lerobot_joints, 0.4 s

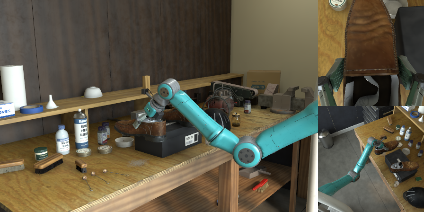R joints 21 51 82 -16 -93 -162, 1056 -359 172, 48 -47 -74, -71 -70 -1, 82. Camera 1028 1082 534, -3 -98 -19, -100 4 -2
{"j1.pos": 21.1, "j2.pos": 50.6, "j3.pos": 82.1, "j4.pos": -15.7, "j5.pos": -92.6, "j6.pos": -161.8, "grip.pos": 85}

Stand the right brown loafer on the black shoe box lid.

{"j1.pos": 25.0, "j2.pos": 53.4, "j3.pos": 84.2, "j4.pos": -16.8, "j5.pos": -96.3, "j6.pos": -162.3, "grip.pos": 75}
